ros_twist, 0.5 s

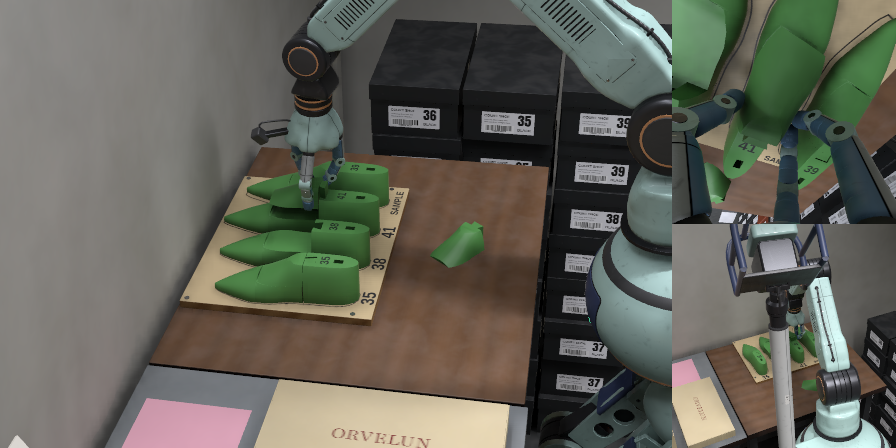R 516 -117 885, 5 -7 -100, 0 -100 7, 36, tips 0 -49 147, 8 13 149, -9 12 149. Base. Camera 113 1403 1858, 20 -81 -56, -98 -21 -4

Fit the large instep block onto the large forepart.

twist: {linear: {x: 0.000, y: 0.000, z: -0.041}, angular: {x: 0.00, y: 0.03, z: 0.00}}
gripper: {position: 0.021}
thumb: {thumb_x: 0.000, thumb_y: 0.000, thumb_z: 0.000}
index: {index_x: 0.000, index_y: 0.000, index_z: 0.000}
middle: {middle_x: 0.000, middle_y: 0.000, middle_z: 0.000}
cmd_vel: {linear: {x: 0.000, y: 0.000}, angular: {z: 0.000}}
